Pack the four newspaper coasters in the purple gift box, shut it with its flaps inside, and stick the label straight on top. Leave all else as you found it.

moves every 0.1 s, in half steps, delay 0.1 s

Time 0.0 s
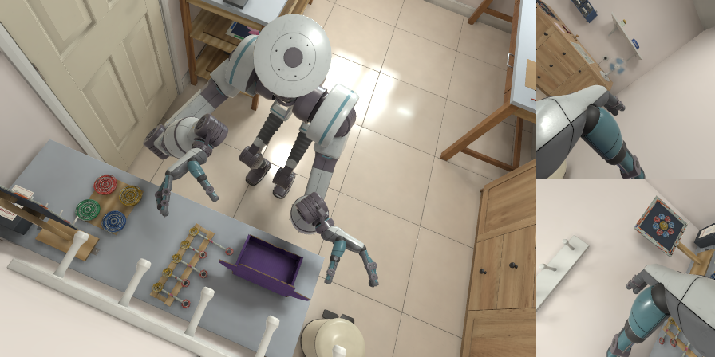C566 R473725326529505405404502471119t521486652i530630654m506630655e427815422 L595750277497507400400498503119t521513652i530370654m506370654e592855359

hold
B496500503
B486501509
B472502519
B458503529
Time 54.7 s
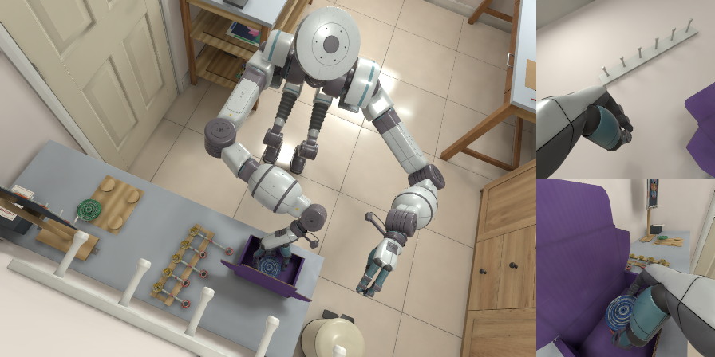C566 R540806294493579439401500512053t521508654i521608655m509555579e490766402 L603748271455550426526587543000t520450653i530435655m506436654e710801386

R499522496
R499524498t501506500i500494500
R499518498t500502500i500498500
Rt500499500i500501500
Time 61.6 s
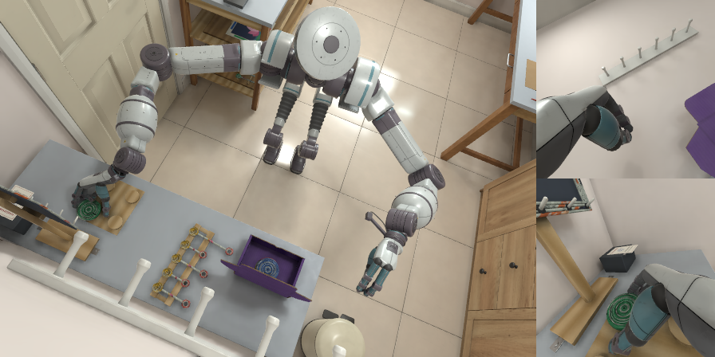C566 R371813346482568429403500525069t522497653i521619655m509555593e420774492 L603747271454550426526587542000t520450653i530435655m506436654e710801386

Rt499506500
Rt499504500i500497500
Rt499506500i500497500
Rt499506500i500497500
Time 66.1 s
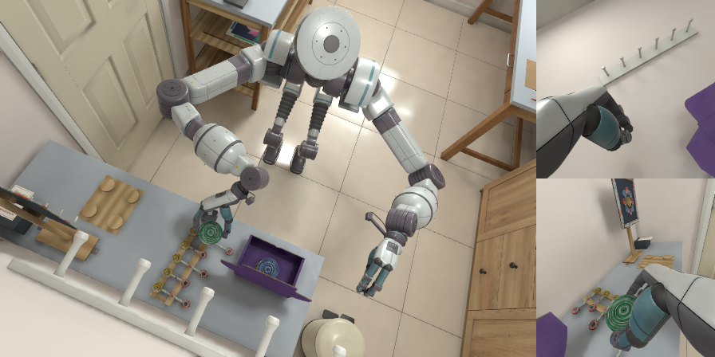C566 R491788320489572432401500516054t523507653i521608655m509556578e450760432 L603747271455550426526587542000t520450653i530435655m506436654e710801386

R613498461502496499500e574494425
R611498463e577496428
R613498461502496499500e582498429
R610500461e584494435
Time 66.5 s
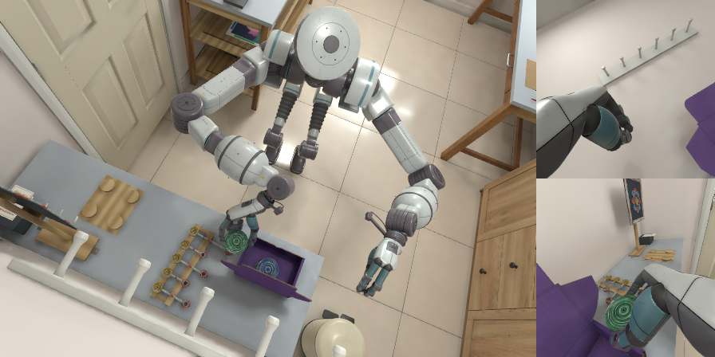C566 R514788312490573432401500514054t523507653i521608655m509556578e466759417 L603748271455550426526587543000t520450653i530435655m506436654e710801386

R604506460502496499500e585498440
R597512457e584502445
R589518456501496502500t499508500e580510450
R567520462e563506465
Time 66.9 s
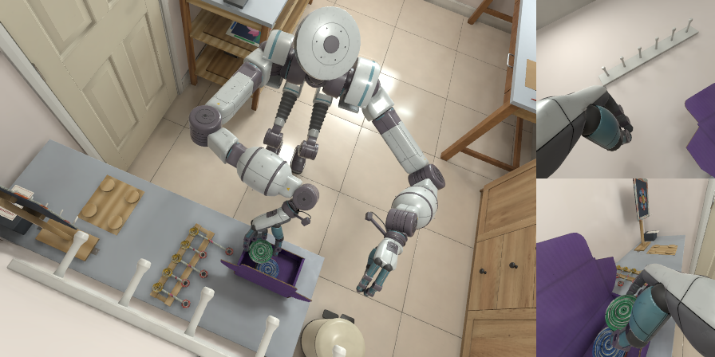C566 R535789304492574433401500513054t523507653i521608655m509556578e483759406 L603747271455550426526587542000t520450653i530435655m506436654e710801386

R538512478500498500500e535508480
R511502492e511500495
hold
hold
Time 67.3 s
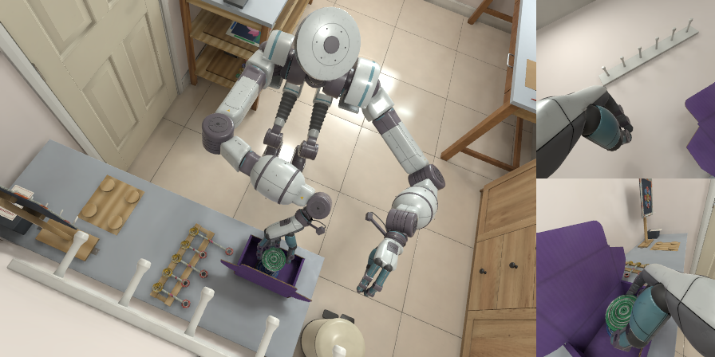C566 R542792300492574434401500512054t522508653i521608655m509556578e488760404 L603748271455550426526587543000t520450653i530435655m506436654e710801386

hold
hold
R493524487
R487546475
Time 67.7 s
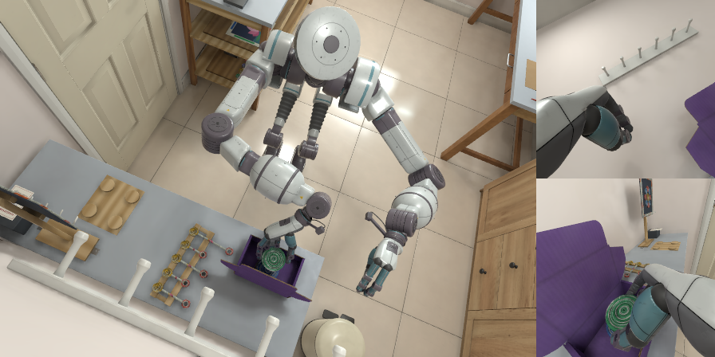C566 R542792299492574433401500511054t522508653i521608655m509556578e488760404 L603747271454550426526587542000t520450653i530435655m506436654e710801386

R485560469
R489552474e505522497
R492540486
R495526493
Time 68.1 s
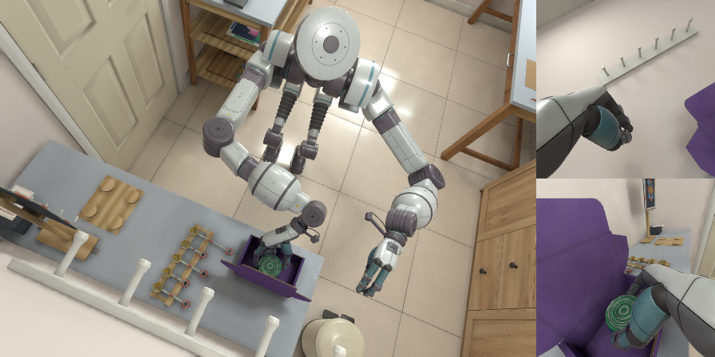C566 R540803294492574434401500512054t522508653i521608655m509556578e489766403 L603748270455550426526587543000t520450653i530435655m506436654e710801387

R498524497
R498522497t500506500i500494500
R499516498t500502500i500498500
R499506498t500499500i500501500
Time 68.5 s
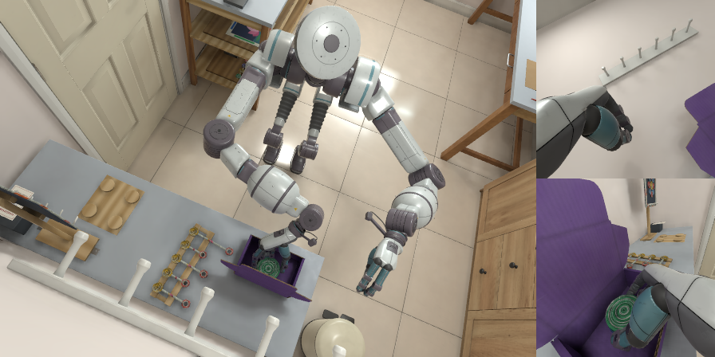C566 R539808293492574433401500512054t522507653i521608654m509556578e489769403 L603748271455550426526587543000t520450653i530435655m506436654e710801387

hold
Rt500499500i500501500
Rt500499500
Rt500497500i500503500
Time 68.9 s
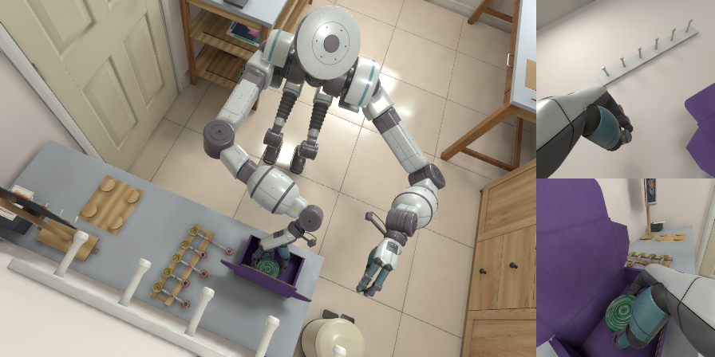C566 R539808293492574433401500512057t522506653i521610654m509556578e489769403 L603747271455550426526587542000t520450653i530435655m506436654e710801387

Rt500494500i500506500m500499504
Rt499493500i500507500m500498508
Rm500498509
Rm500500509
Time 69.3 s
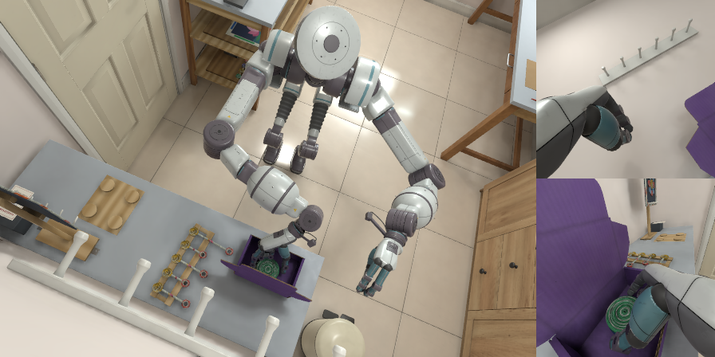C566 R539808293492574433401500511065t522499653i521616654m509554584e489769403 L603748271455550426526587542000t520450653i530435655m506436654e710801387

hold
Rm500501504
hold
hold
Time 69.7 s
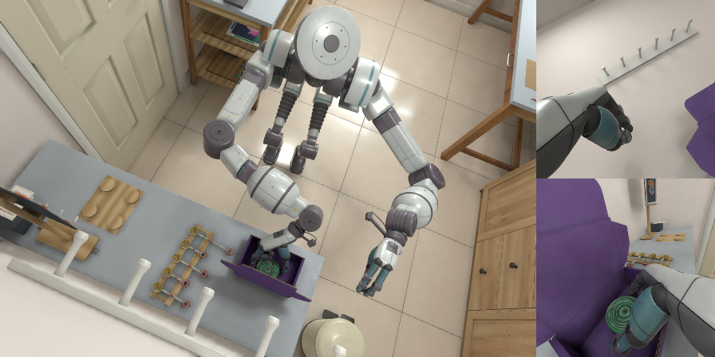C566 R539808293492574433401500511068t521498653i521617654m509555592e489769403 L603748271455550426526587542000t520450653i530435655m506436654e710801387

R501482502
R502464506i500501500m500500501
R504446517t500499500e495468503
R506442525t500500501e490464507
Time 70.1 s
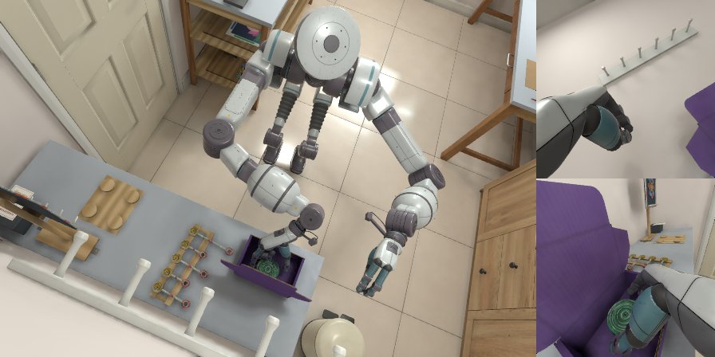C566 R540802295492574433401500511068t521498653i521618654m509555593e488766403 L603748271454550426526587542000t520450653i530435655m506436654e710801387

R502438533497498500500t500498500i500502500e478468513
R496446540495496496500t500499500e463478521
R486460539488492494500e446488531
R478472535483488490500e435498539
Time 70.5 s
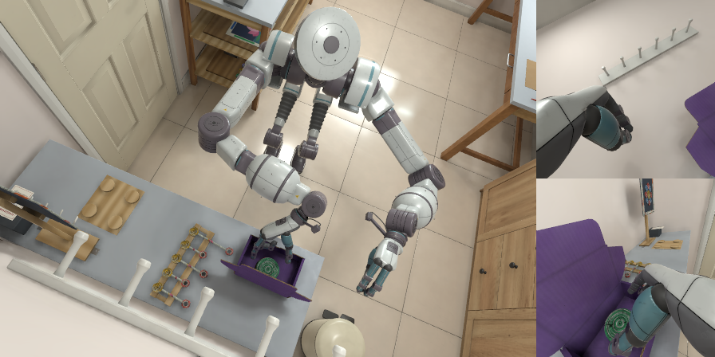C566 R539791302496571430400502508071t521496653i521620654m509555593e481761407 L603748271454550426526587542000t520450653i530435655m506436654e710801386

R466478534479486488500e418510551
R455480537476484487500t500499500e408514563
R448478537472482485500e402522572
R449472532470480485500i500501500e405526577 L493496500
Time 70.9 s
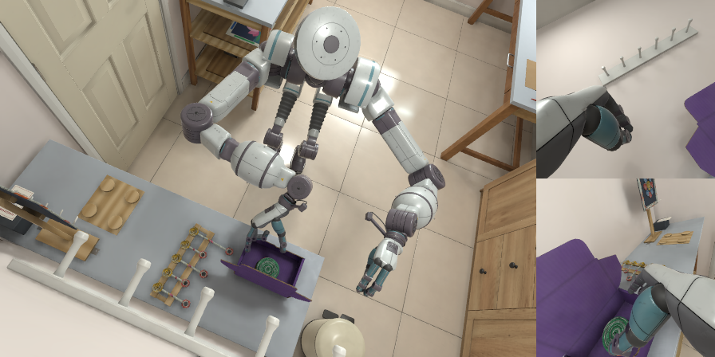C566 R532785309510559419401512496071t521495653i521620654m509555593e464763418 L603747271454550426526587542000t520450653i530435655m506436654e710801387

R453478524471482487500t501499500i501502500e416544575 L455494503
R459480515472482485500i501501500e433562565 L415482504
R463482510472482485500t500498500i500502500e444576559 L387480507
R464486508474482487500t500499500i500501500e452582556 L381482506
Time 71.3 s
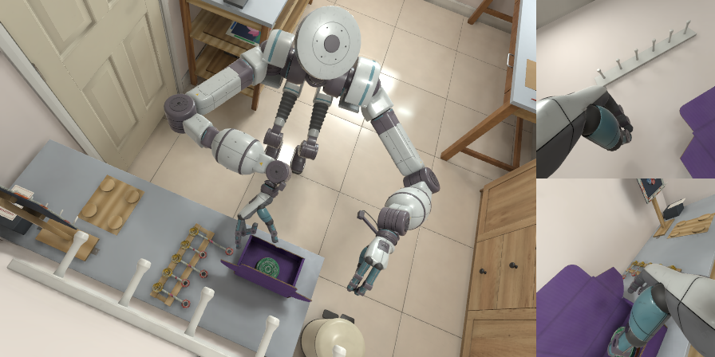C566 R524780312525541412404519481074t522494653i521622654m509555593e449774432 L589745271454550427527587543000t520450653i530435655m506436654e699803380

R467482506474484487500t500498500i500502500e461576555 L384476506500500500500
R471480504475484489500t500499500i500500501e468576552 L388476509
R472482503475484489500t500497500i500502500e474576550 L388478509
R471484501476486487500t500499500i501500500e479576547 L385482508500502500500
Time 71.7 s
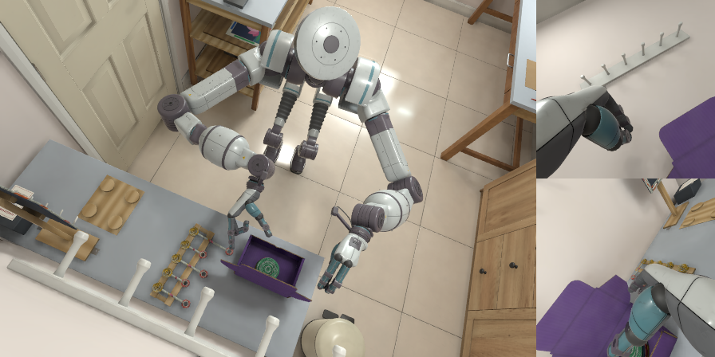C566 R519775313538523410408522467077t521492653i521624655m509555593e442789442 L566740273454550427527586543000t520450653i530435655m506436654e679803371

R470486499476486487500t500498500i500502499e485574545 L385480508
R473484500477486489500e490572541 L390482507
R474484501477486489500t500498499i500503499e495570538 L403492508
R476486500477486489500t500501500i500500501e500570534 L417506508
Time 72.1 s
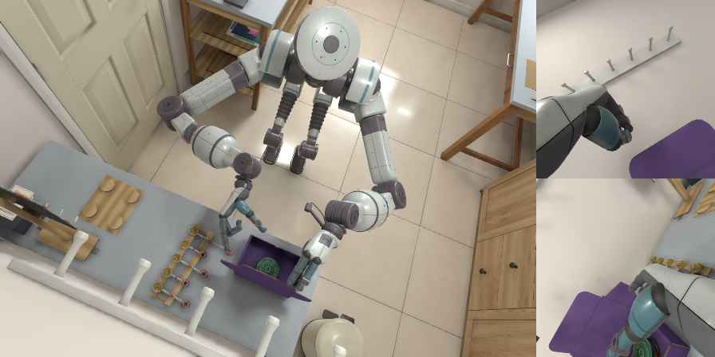C566 R513771314549505413415524453081t521490653i521627653m509555593e439802450 L542738274454551427527586543000t520450653i530435655m506436654e660801365

R476488497477488489500t500498500i500502500e504570534 L432518504
R473486497477488489500t500501501i500498501e509570530 L442524505
R469482498475484486500t500498500i500501500e514576530 L463520504
R466482497472482485500t500497499i500503499e516576530 L482512503
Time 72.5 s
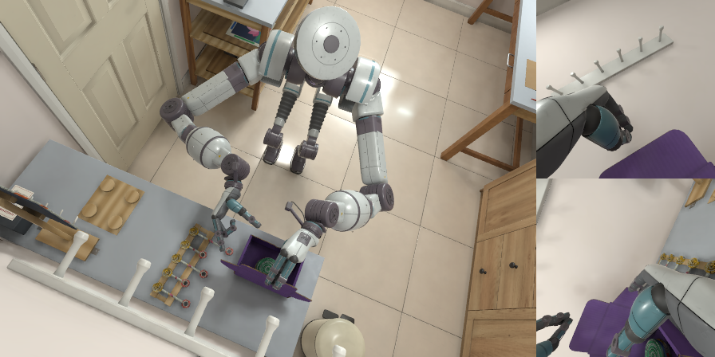C566 R509767314556490418421522443081t521489653i522626654m509555593e440815457 L532741275454550427527586542000t520450653i530435655m506436654e650804364

R475488496480488490500t500497499e514552520
L500500500
hold
hold
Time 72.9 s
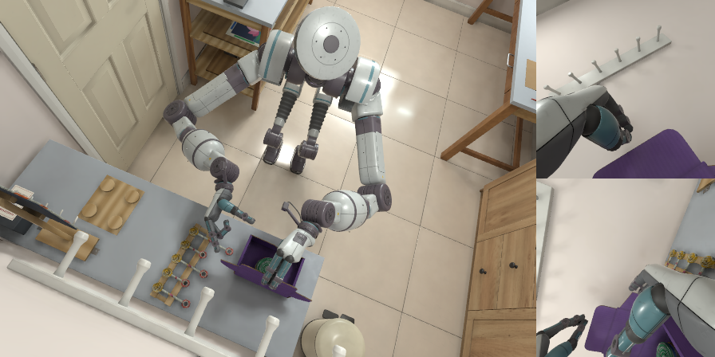C566 R506765314560480422425520437085t521486652i521630653m509555593e442822459 L531741275454550427527587542000t520450653i530435655m506436654e649804364

hold
hold
hold
L500504500
L500508500
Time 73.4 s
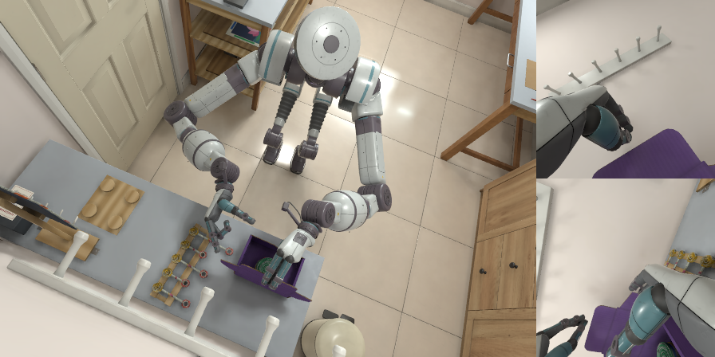C566 R506765313560480422425521437086t521486652i521630653m509555593e442822459 L531742275454550427527587542000t520450653i530435655m506436654e649804365

L500512500
L500510500
L500510500
L500510500
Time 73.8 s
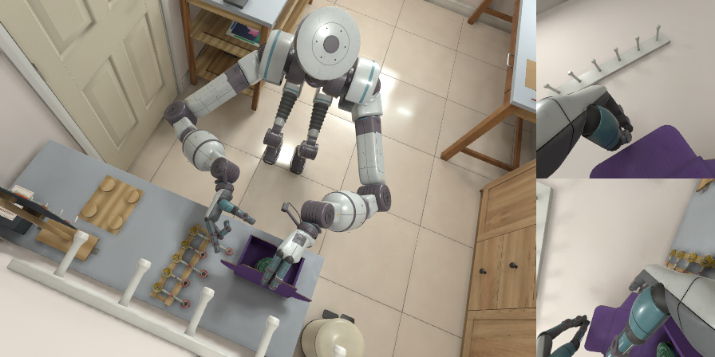C566 R506765313560480422425521437086t521486652i521630653m509555593e442822459 L531744275454550427527587542000t520450653i530435655m506436654e650806365

L500512500
L502512499
L502512499
L500500500t502494498i499506498m500501500
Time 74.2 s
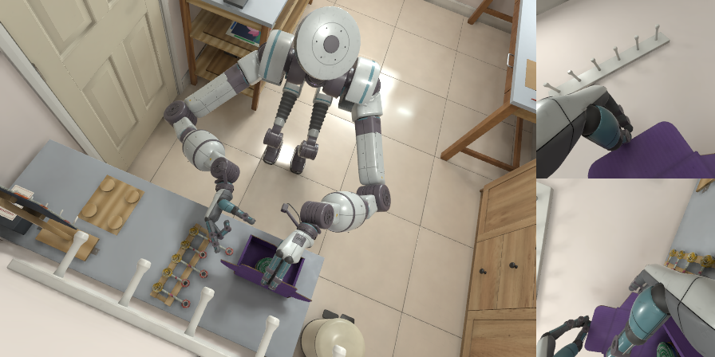C566 R506765313560480422425521437086t521486652i521630653m509555593e442822459 L532745275453550427527587542000t521448652i530435655m506436654e650807365

L499498498t503485495i499513495m501505498
Lt504477490i499518492m501507496
Lt504478491i499516493
Lt503479490i499515493
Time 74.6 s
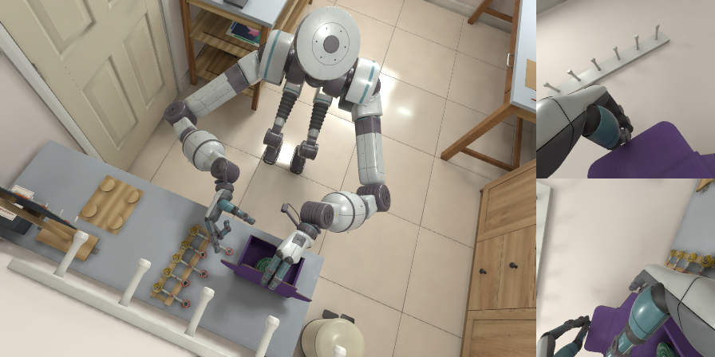C566 R506765313560480422425521437086t521486652i521630653m509555593e442822459 L531745275454550427527586542000t520446652i531437654m506438653e650807365

Lt503480491m500505498
Lt502485493i499511495m500503499
L500506500t501493496i498506497m500501499
L501508502t500500499i498501500m500499501
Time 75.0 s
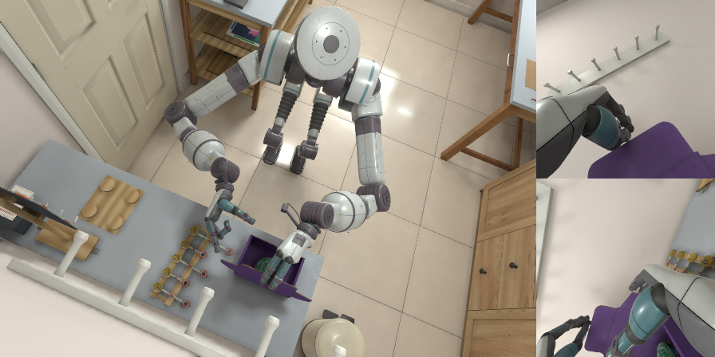C566 R506765313560480422425521437086t521486652i521630653m509555593e442822459 L531745275454550427527586542000t520447651i532437654m506438653e650807365

L505510507t500504500i499498500m500498501
L507508513i500499500
L509510516t500499499i500503499m500501500
L508512519t501490496i499510496m500504498
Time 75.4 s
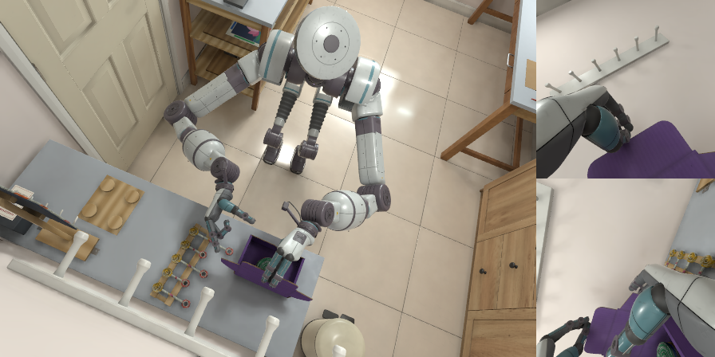C566 R506765314560480422425521437086t521486652i521630653m509555593e442822459 L533746278453550427527587542000t520446650i532434655m506436654e651808366

L510512520t502483492i499515493m501507496
L511512522
L512512523t501489495i498510496m500505498
L513514528t500497499i497504499m500503499
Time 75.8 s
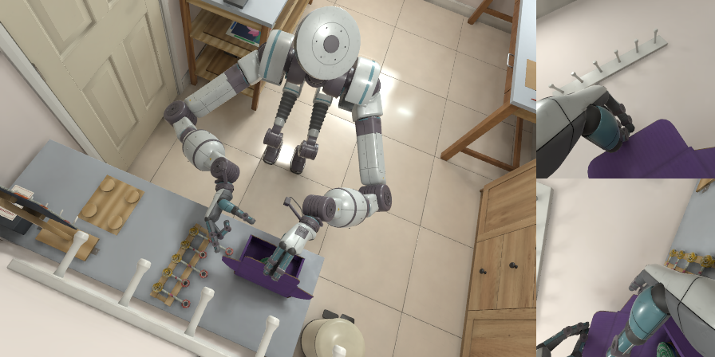C566 R506765313560480422425521437086t521486652i521630653m509555593e442822459 L535747282453550427527587542000t520442648i534437653m506437653e654811367

L514522530t499505501i498499501m499500500
L514532527t499510503i499497502m500499501e526524513
L512544521t500501499i499505498m500502499e528530515
L510554515t501493496i499512494m501506497e523534515
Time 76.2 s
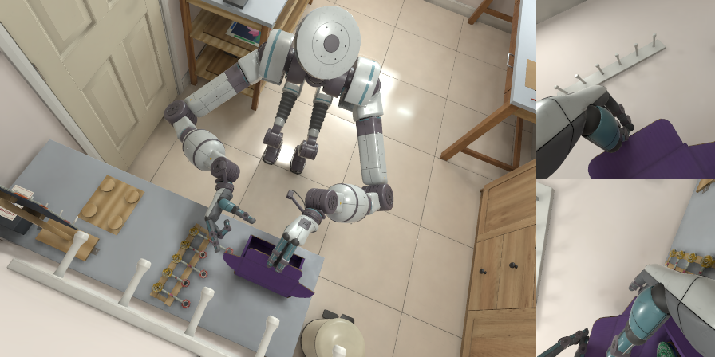C566 R506764314560480422425520437086t521486652i521630653m509555593e442822459 L538749290453549427527587542000t520440647i533433656m505435654e658815369

L507564507t501491495i499515493m501508496e520540518
L507564503t500493496i498513494
L508556504t500494496i497510496
L509548509i496507497
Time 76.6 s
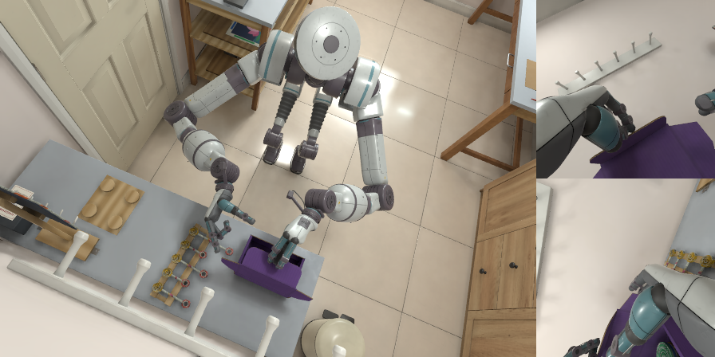C566 R506765313560480422425521437086t521486652i521630653m509555593e442822459 L539761292453550427527586542000t521439645i536439653m505437653e662822372

L506548508t499501499i497502499m501504498
L502538506t497523506i498491504m500498501
L500502500t497520506
L502460496502500503500i499495502e500470486
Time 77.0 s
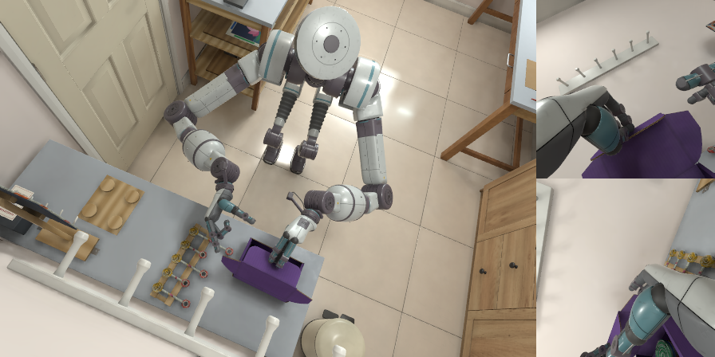C566 R506765313560480422425521437086t521486652i521630653m509555593e442822459 L540766293453550427527587542000t520450648i534431656m505436654e663826375

L517426490511502512500t499510504i499501500
L535422487520506520500t500506502i499502499
L545446487525508529500i498502499
L549476490526508530500t501500501i498502499
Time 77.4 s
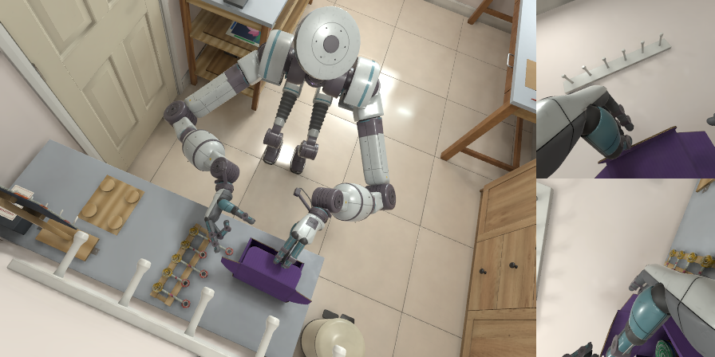C566 R506765313560480422425521437086t521486652i521630653m509555593e442822459 L545752291445551434517584551005t519459651i532433656m505435654e664819372

L550498491528508532500
L553500492526506530500t501499501
L553504492526506530500t501498501i500501500e527522517
L550504491526506530500t501497501
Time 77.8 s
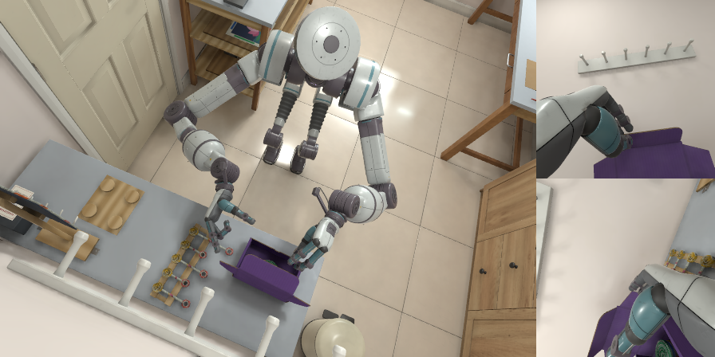C566 R506765313560480422425521437086t521486652i521630653m509555593e442822459 L555752290431549447503575566004t520458653i531434655m505435654e669824375

L550506491529508531500t501496500
L547508491528508529500t501495500i499501499
L543510489526508530500t501495500i499501499m501500500
L539514489526506530500t501496500
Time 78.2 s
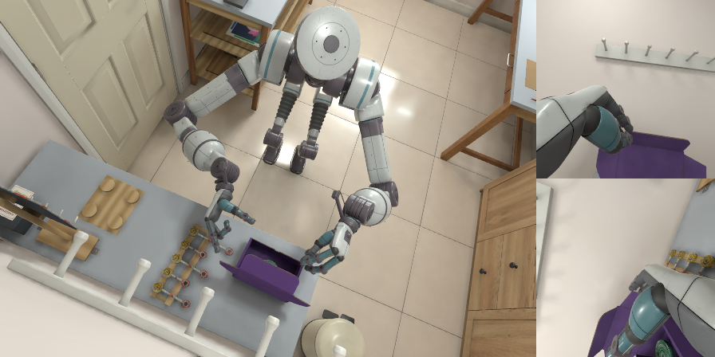C566 R506765313560480422425521437086t521486652i521630653m509555593e442822459 L565753289417540461491559581000t521452653i530435654m506435654e673829379

L533516488528506529500t500496500
L527514490528506529500t501495498i500503499m500502499
L523516488526508530500t502486495i499510496m500505498
L522516489526508530500t503478491i499516493m500508496e496528515
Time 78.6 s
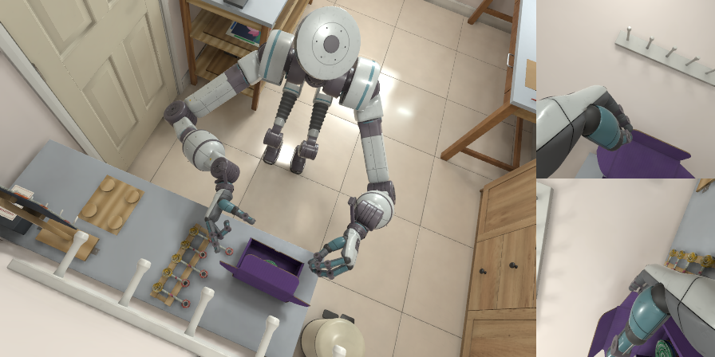C566 R505765313560480422425521437086t521486652i521630653m509555593e442822459 L570756287408528472485539591000t521449652i530436654m506438653e672835382

L521518488526506530500t502486495i499511496m500504498e496526515
L519518489529506531500t501495498i500506498m500501500e490528514
L516522488529506531500t500502500i500501500m500498501
L516522488526508530500
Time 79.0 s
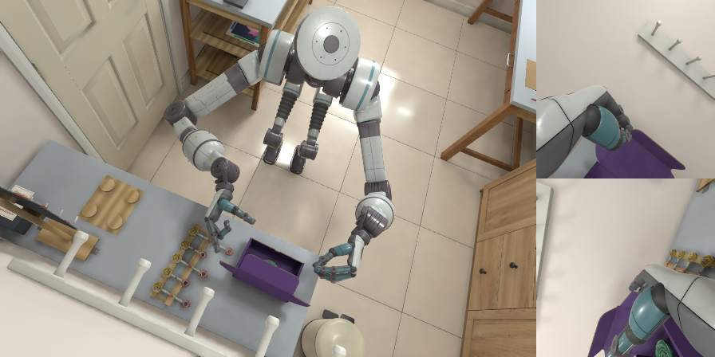C566 R506765313560480422425521437086t521486652i521630653m509555593e442822459 L574759286403512480482517597000t520450652i530436655m506438653e671840385

L515522490526508530500
L513522491526508530500
L513522491528506529500
L513522491528506529500
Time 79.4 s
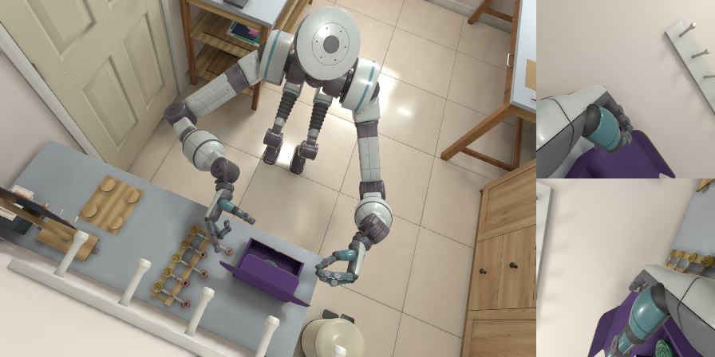C566 R506765313560480422425521437086t521486652i521630653m509555593e442822459 L576762284401496486486498599000t520451652i530436655m506437654e667847388

L513520491528506529500
L511520492525506529500
L507512495516504518500t501498500i499502499
hold
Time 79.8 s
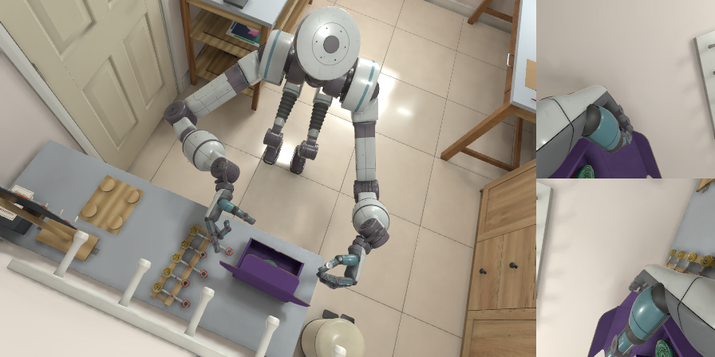C566 R506765313560480422425521437086t521486652i521630653m509555593e442822459 L578765283403480487492479597000t520451652i530436654m506437654e662851391

hold
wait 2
Rt509505502i501504499m500500502
Rt545532501i504512496m499502521
Rt571569485i509531484m497542557
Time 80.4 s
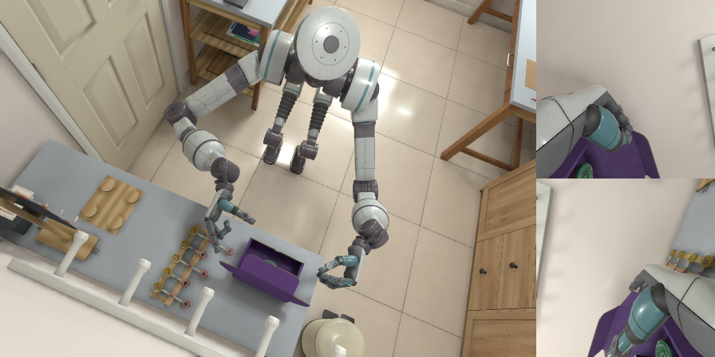C566 R506765313560480422425521437083t528489653i522631652m509554595e442822459 L578765283403480487492479597000t520451653i529436654m506437654e662851391

Rt561598459i511539474m497607548
Rt513605443i511533473m499627506
Rt481575455i507517483m501589473
Rt473540476i504508491
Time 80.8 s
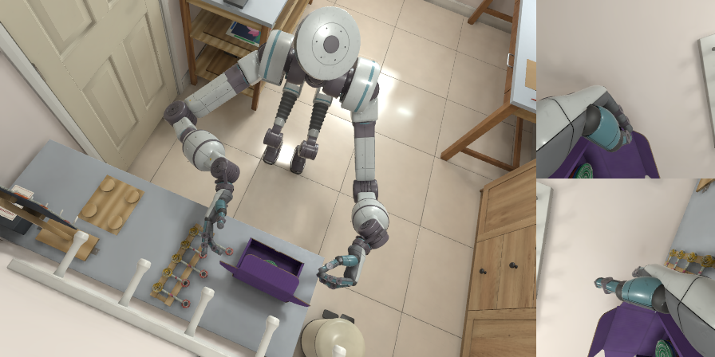C566 R506765313560480422425521437048t597604605i535673625m506671642e442822459 L578765283403480487491479597000t520451653i529436654m506437654e662851391

Rt486511494m500509491
Rt492504500m500503497
Rt496502500 Lt507498500i501496501m500498501
Lt533484495i503460504m499477508
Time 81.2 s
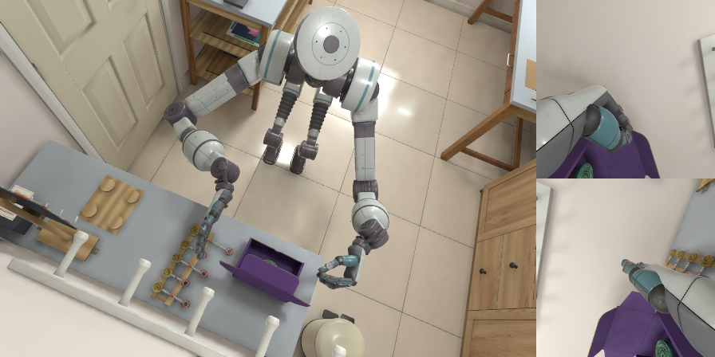C566 R506765313560480422425521437036t574627593i537677619m506689626e442822459 L578765283403480487491479597000t521451653i530435655m506437654e662851391

Rt499501499 Lt554466481i505419491m498433508
Lt553450462i507403468m500404490
Rt501500500 Lt526444450m502405465
Rt499500500 Lt498453456i502471478m502446470
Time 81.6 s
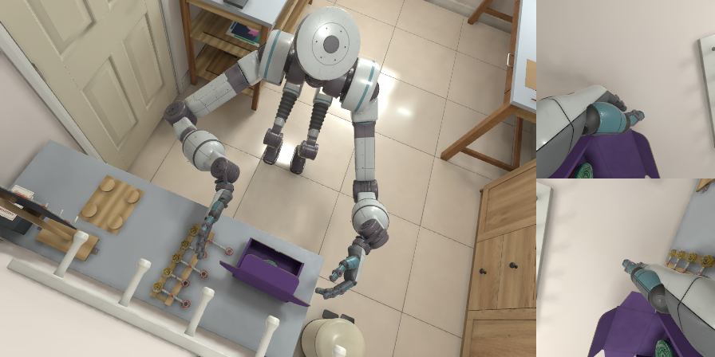C566 R506765313560480422425521437035t573628592i537677619m506690626e442822459 L578765283403480487491479597042t583410626i536343639m504352657e662851391

Rt499500500 Lt489473476i500493493
Rt497501500 Lt493489490i500495494m500491490
Rt498501500 Lt494496498i500495494
R504500485t498501500e517514483 L486500490t496498500
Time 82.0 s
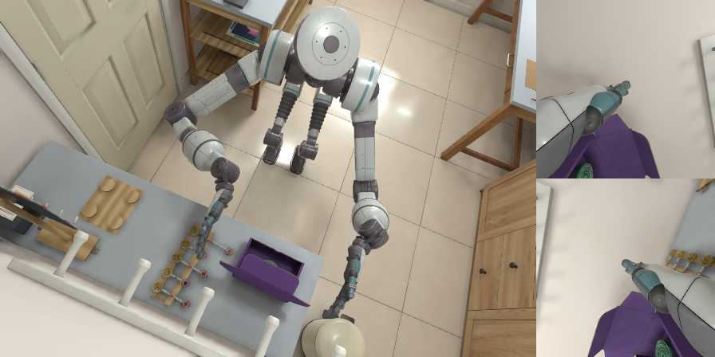C566 R506765313560480422425521437035t573628592i537677619m506690626e442822459 L578765283403480487491479597034t576373592i537326623m506313629e662851391

R510500459500502500500e546536455 L464500477500502500500t498500501
R515504438e566550438 L443502465t499500500
R516506432e563538437 L438504461500502500500t501500500
R515504435500504500500e550516442 L439502463500502500500t499499500
